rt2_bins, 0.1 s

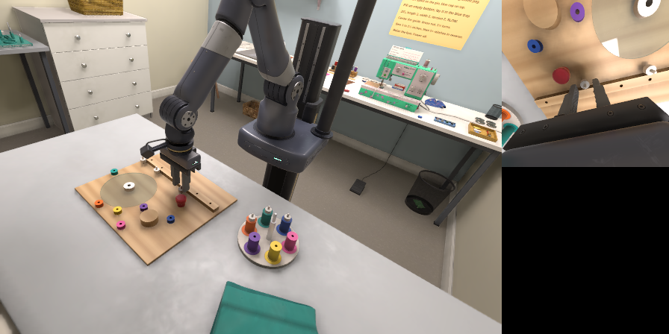R 483 -68 45, -1 0 -100, -6 -100 0, 30. Base. Camera 889 354 546, -72 -37 -58, -54 83 14

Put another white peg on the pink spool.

0 128 128 126 128 128 128 186 128 128 128
